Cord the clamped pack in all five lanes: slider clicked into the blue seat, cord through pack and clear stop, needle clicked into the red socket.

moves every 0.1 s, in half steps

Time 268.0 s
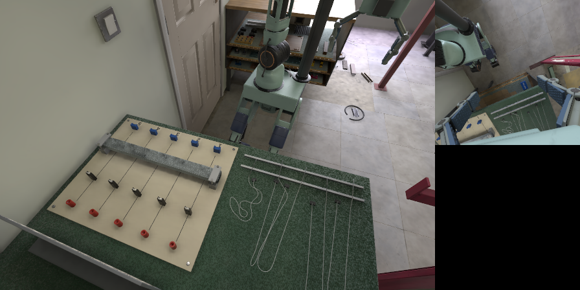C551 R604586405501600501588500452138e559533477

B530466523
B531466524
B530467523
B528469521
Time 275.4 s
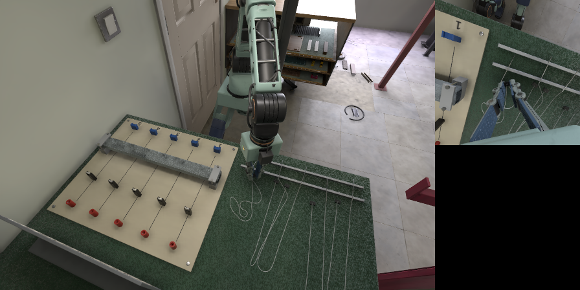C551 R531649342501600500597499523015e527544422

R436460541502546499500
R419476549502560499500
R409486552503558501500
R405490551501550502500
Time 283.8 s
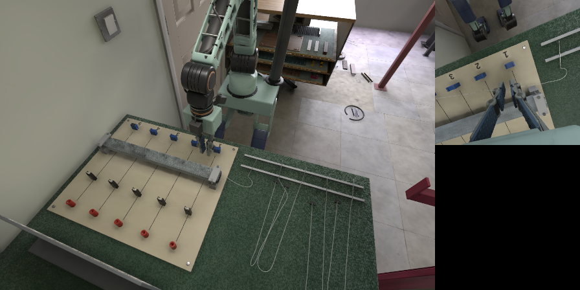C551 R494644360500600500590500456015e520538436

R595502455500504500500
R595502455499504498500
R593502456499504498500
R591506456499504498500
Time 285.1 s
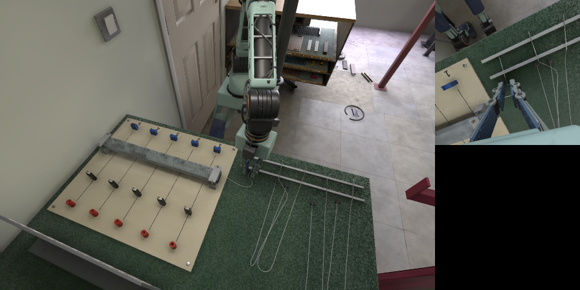C551 R528649344501600500588500452015e529543424

hold
R498514501
R498526501
R498526501
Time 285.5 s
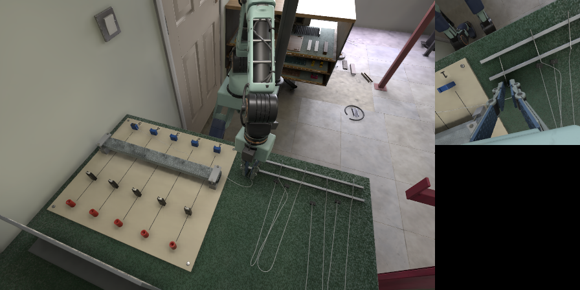C551 R528653344501600500588500452015e528544423

R500516500
R500508500
hold
hold
R500500500500500500485
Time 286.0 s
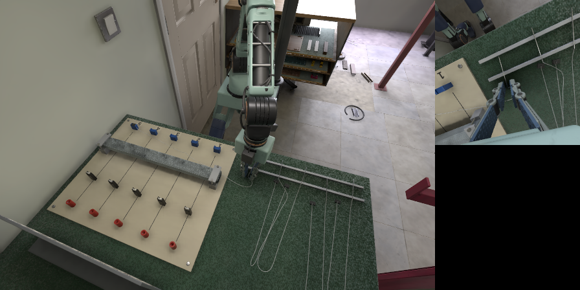C551 R528655344501600500588499452015e528544422

hold
hold
hold
hold
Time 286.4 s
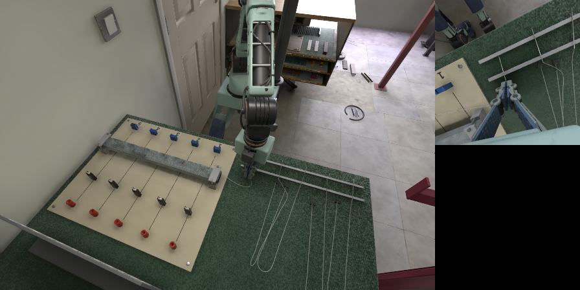C551 R528655344501600500588499452000e528544422

hold
hold
hold
R496482501
R489466504500504500500
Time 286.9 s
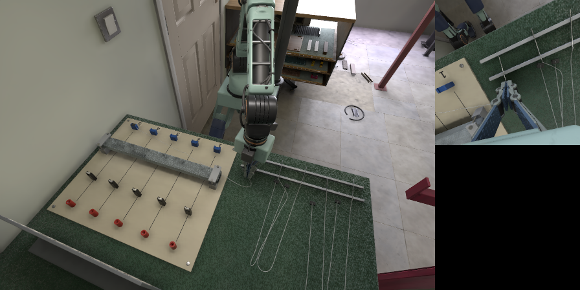C551 R528652345501600500588500452000e528544422

R474458510500518500500
R454462515500536500500
R429468520500558500500
R412476528499576498500
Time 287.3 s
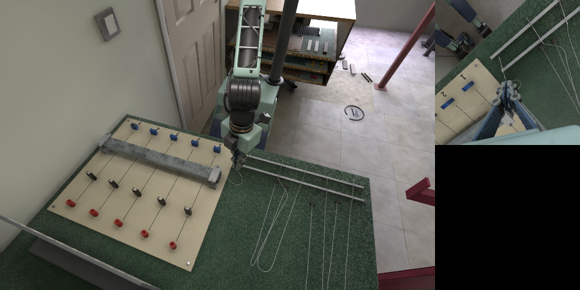C551 R516645348501600500567499426000e527541427

R401480531500586500500
R397480533500588500500
R395484531501590502500
R395486531503590501500
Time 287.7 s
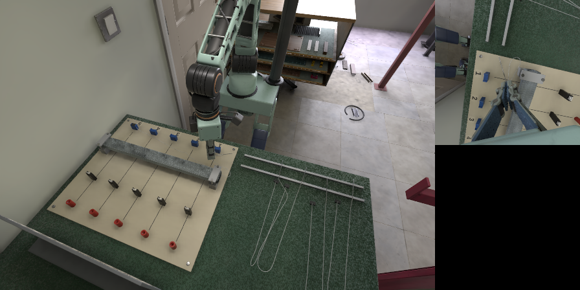C551 R494641355501600499507499400000e523540431

R395492531502590499500
R396496531500588500500
R395498531501588502500
R393498532501588502500
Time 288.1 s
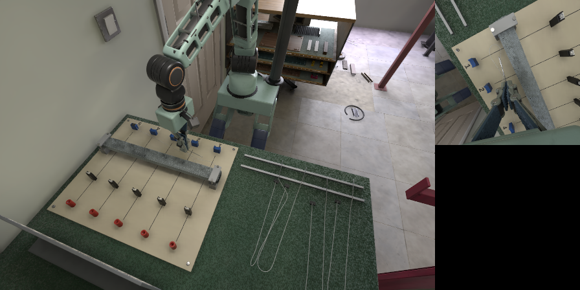C551 R474640361501600499450500413000e519541430

R395500533501584502500e482514476
R396500537501582502500
R397502539501580502500
R396502542501576502500
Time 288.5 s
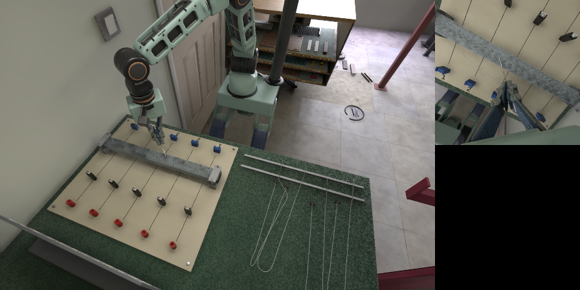C551 R448640370501600499406501466000e513544424

R401502544501572502500
R404502547499570503500
R406504555499564503500
R412506561500554500500
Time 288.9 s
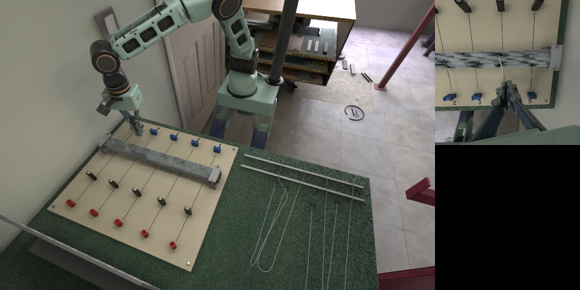C551 R427640381501600499401501515000e504549420

R428508569500538500500
R443510573501524502500
R459514555501516502500
R471522526500508500500
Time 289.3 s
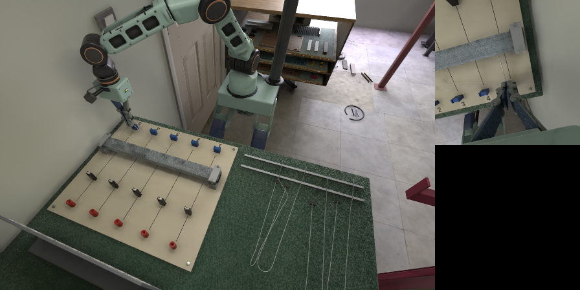C551 R416643394501600498406501533000e497552420

R481522506
R491512499
R497504497
R499502498
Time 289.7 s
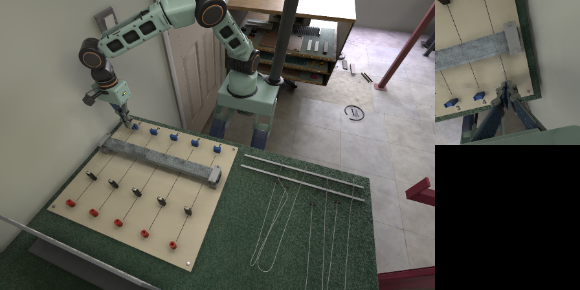C551 R414646394500600499406501533000e494554419

hold
hold
hold
R501500496500502500500
R499500490
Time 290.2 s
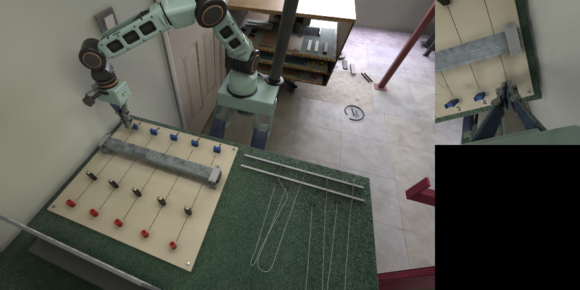C551 R414646393500600499406501534000e494554419

R495500485
R494500481
R492500473
R490500468
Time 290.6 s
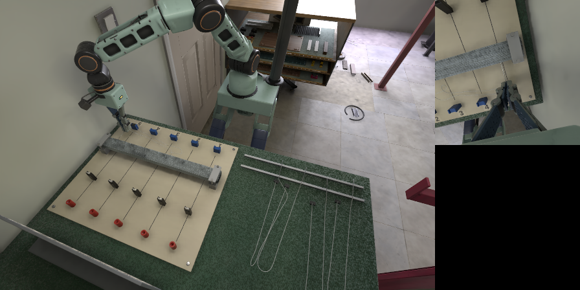C551 R412646388500600499406501534000e493556417

R487500464
R487500464
R489500464
R490502468
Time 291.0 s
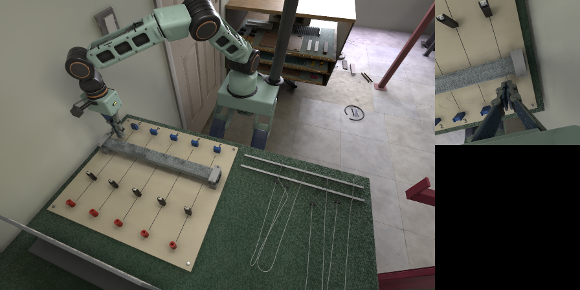C551 R410645380500600499406501534000e490561413

R493502477
R494500487
hold
R499500498
hold
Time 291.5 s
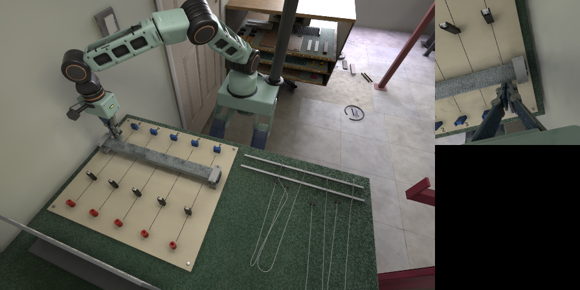C551 R409646378500600499406501534000e488563412

hold
hold
R500500500500500500510
R500500500500500500505
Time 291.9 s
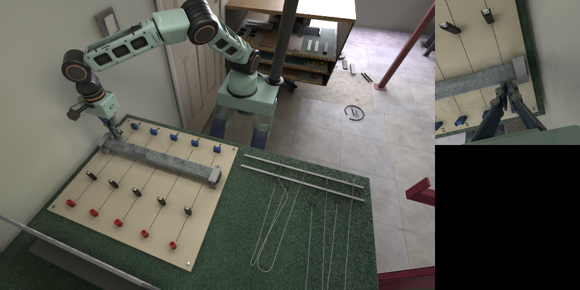C551 R409646378500600499406501534009e488563412

hold
hold
R500498500
R501484504
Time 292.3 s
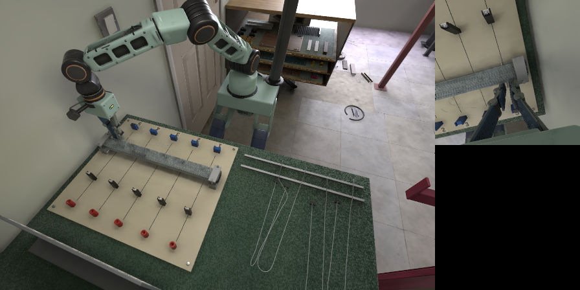C551 R409645378500600499406501534011e488563412

R499470504
R498460492
R492462475498500501500
R484478449496500501500
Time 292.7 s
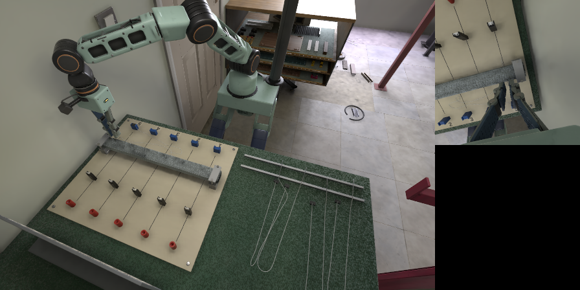C551 R408638376500600498406501534011e488562413

R475496428494500502500
R476512430
R484520449496500501500
R492532473496500501500
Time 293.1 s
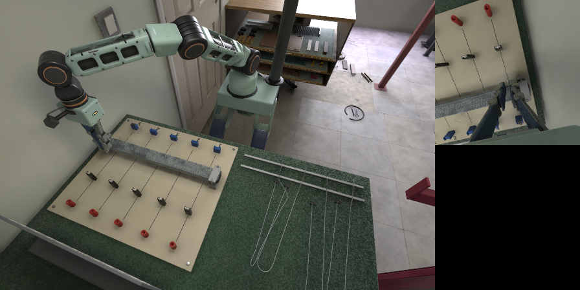C551 R403640362499600495406501534011e480572409

R498540494
R501532502
R501516502
R500506500
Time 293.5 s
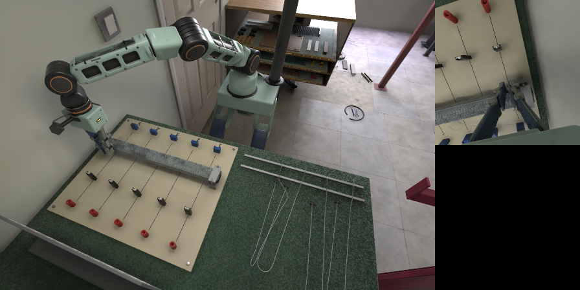C551 R403646362499600494406501534011e481573408

hold
hold
R501500502500500500489
hold
hold
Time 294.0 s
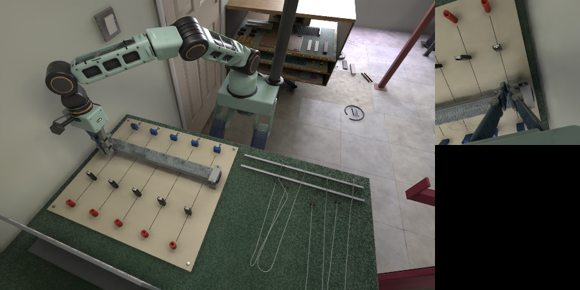C551 R403646362499600494406501534006e481573408

hold
hold
hold
hold
hold
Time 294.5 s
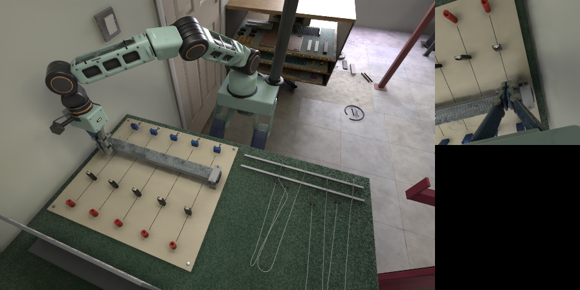C551 R403646362499600494406501534000e481573408

R497500490
R493500479
R490502468
R489502464
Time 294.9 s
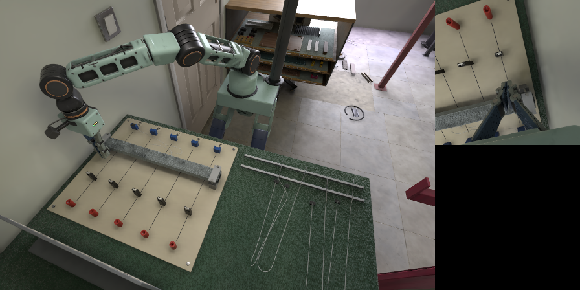C551 R401646357499600495406501534000e478577407

R490500470
R493500479
R496500487
R498500494500500500510
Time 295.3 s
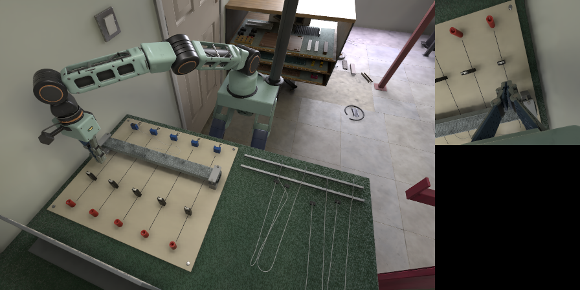C551 R400646353499600495406501533000e473584406

R500500500500500500503
R501500502498500501500
R502500514494500502500
R508500525492500502500
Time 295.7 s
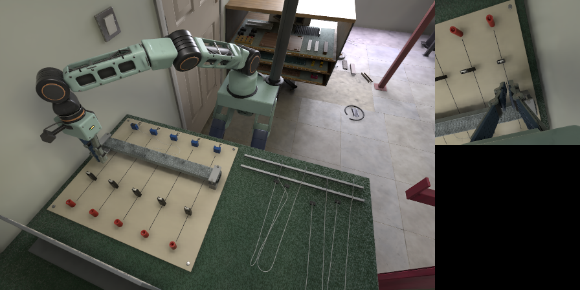C551 R401646355498600492406501533008e475581406

R511500536489500504500
R513502536487500506500
R511500528491500505500
R507500515496500501500
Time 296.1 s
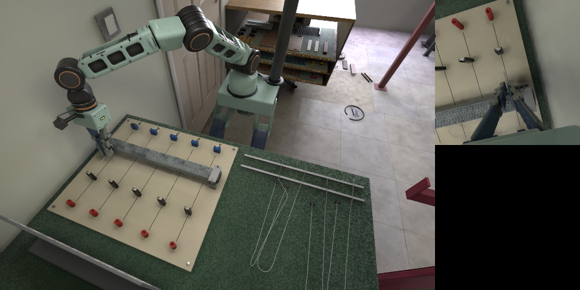C551 R403646361495599484406501533008e484567410

R500502506
hold
R501500502500500500492
hold
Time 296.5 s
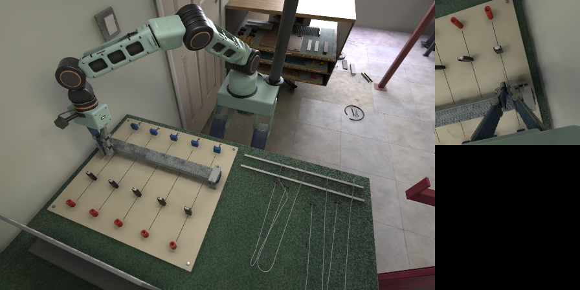C551 R403646362495599484406501533002e484566411

hold
hold
hold
hold
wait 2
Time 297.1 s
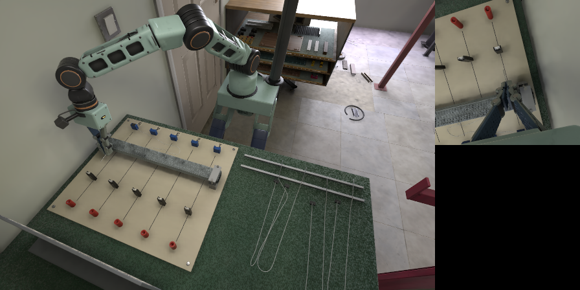C551 R403646362495599484406501533000e484566411

R498498494492500502500
R496496489487500504500
R490496476487500506500
R487498464489502506500
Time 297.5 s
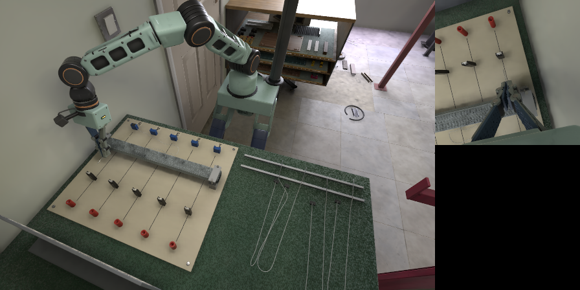C551 R402646358492597476406501533000e485564412

R485500461
R488500468498500501500
R493500477
R496500489
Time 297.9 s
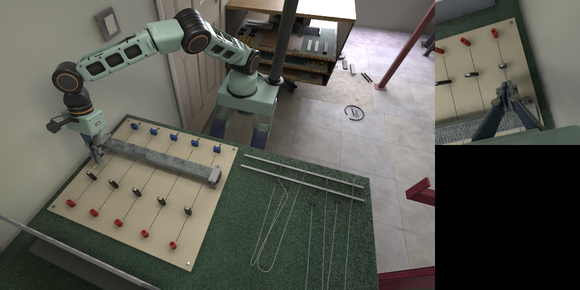C551 R400646352492596475406500533000e483569410

hold
hold
hold
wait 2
R497498497
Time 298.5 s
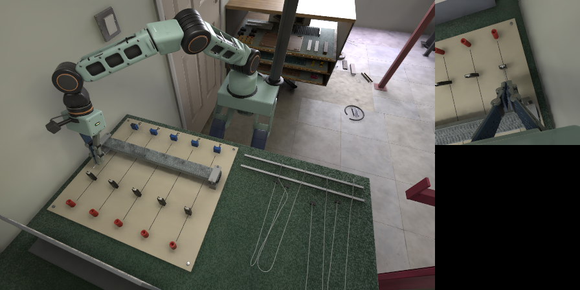C551 R400646352491596475406500534000e482569410

R496498493
R497500490
R497502490
hold
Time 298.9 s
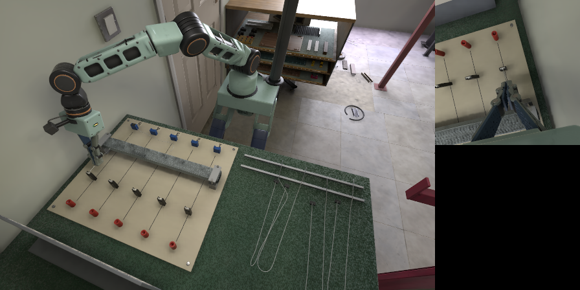C551 R399645351492597475406501533000e481571409

hold
R498500494498500501500
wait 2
R499500498
R501500502
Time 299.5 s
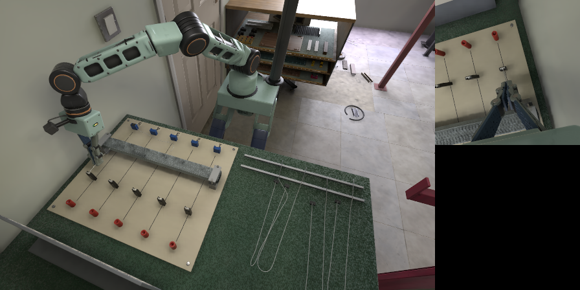C551 R399645351492596475406501533000e481570410

R501502502
hold
R499502496
R498502492
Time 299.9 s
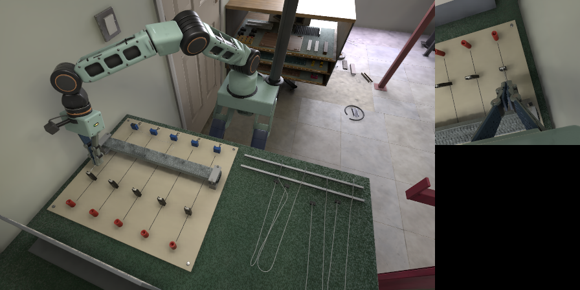C551 R399646351492596474406501533000e482570410

hold
hold
hold
hold
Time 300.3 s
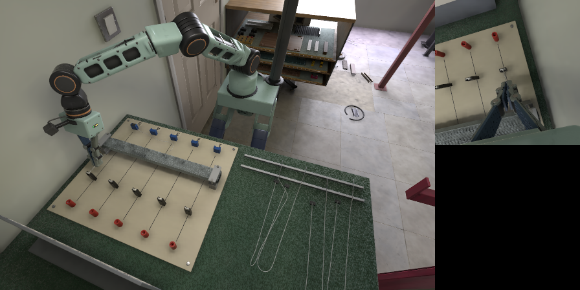C551 R399646350492596474406501533000e481571409

R497500490
R495500483
R493500479
R493500479
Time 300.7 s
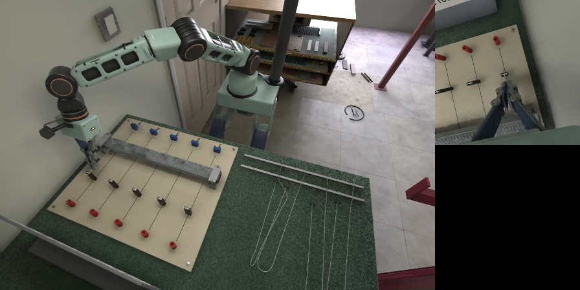C551 R398646347492596475406501533000e479574408

R493500483
R497502490
R499500496
hold
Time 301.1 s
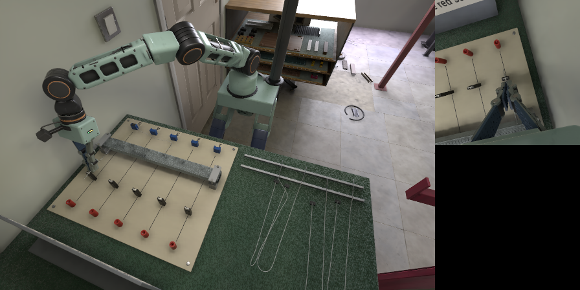C551 R397646345492596474406501533000e478576408

hold
hold
R500500500500500500510
R500500500500500500507
hold
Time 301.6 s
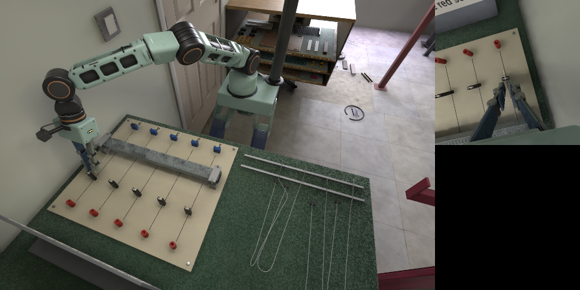C551 R397646345492596474406501533013e478576408

hold
R501500504496500501500
R503502510490500503500
R506506519483500505500
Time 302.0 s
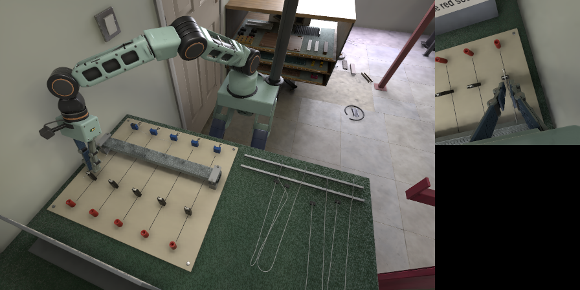C551 R397646346490595470406501533013e479573409

R509512529475500508500
R512512532475500508500
R511510528479500507500e522454535
R506508519485500505500
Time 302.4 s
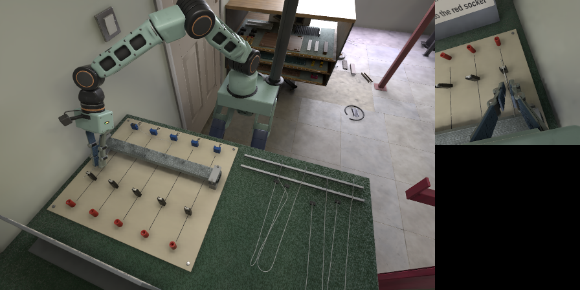C551 R400649352485587454406501533013e485560417

R504506511
R502502506498500501500
hold
hold
